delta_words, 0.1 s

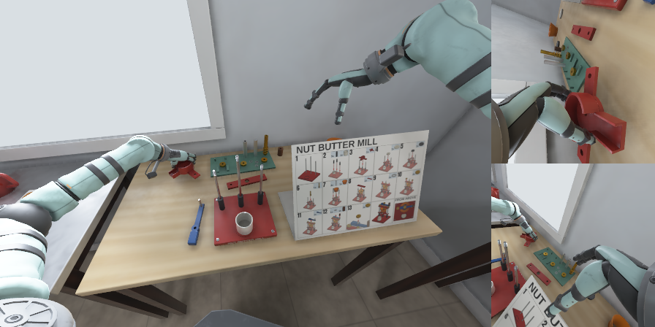R 190 190 399, -35 92 -16, -47 -3 88, 81, tips 13 -10 103, 18 89 104, 3 90 105. L -278 464 518, -18 88 43, -92 0 -39, 67, tips 13 1 105, 20 -79 105, 5 -79 105. Base. Head 14 35. Camera 1373, -2 67 74, 100 3 0

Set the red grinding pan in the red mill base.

R right 0 tipaway 0t500500500i500500500m500500500 L right 23 up 32 near 17 ccw 5 close 15t501473500i498516500m500515498 B500500500 E500500
